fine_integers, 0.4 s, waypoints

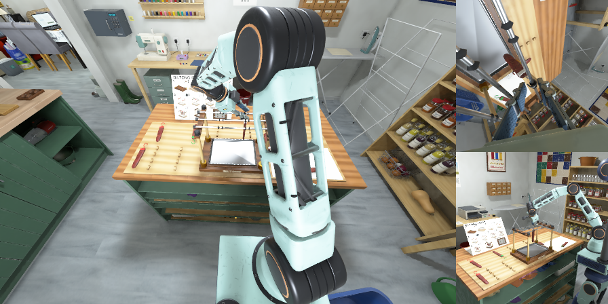R 613 75 283, 38 -58 -72, 87 -3 49, 31. Base. Camera -3 137 718, 65 2 -76, 3 -100 0
61286,7548,28263,18370,15050,-977,3068,0,0,0

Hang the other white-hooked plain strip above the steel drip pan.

61101,7804,29341,18460,15189,-954,3068,-1,8,0
